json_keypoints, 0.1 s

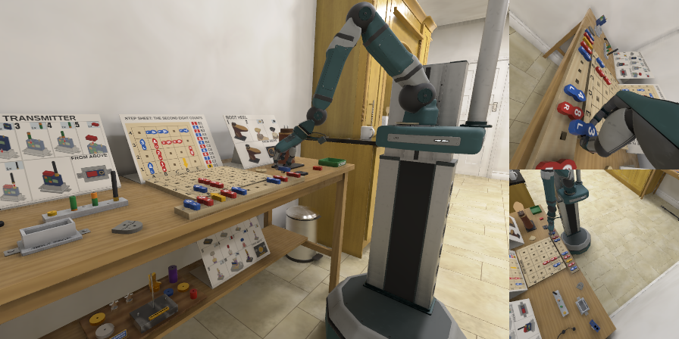R 352 -380 47, -16 -30 -94, 88 -47 0, 12, tips 15 28 124, 15 66 126, 7 44 67. Base. Camera 1166 223 250, -72 -66 -21, -68 74 1
{"arm": {"points": [370.5, -343.6, 160.1, 337.7, -372.1, 47.1, 366.0, -387.1, 47.2], "thumb": [15.4, 27.6, 124.3], "index": [14.9, 65.5, 125.6], "middle": [6.8, 43.6, 66.7]}, "base": [0.0, 0.0, 0.000]}

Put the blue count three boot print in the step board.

{"arm": {"points": [396.9, -380.2, 174.0, 369.1, -411.4, 61.1, 386.8, -420.9, 61.1], "thumb": [16.2, 38.8, 121.5], "index": [16.5, 54.7, 122.7], "middle": [6.8, 43.6, 63.7]}}
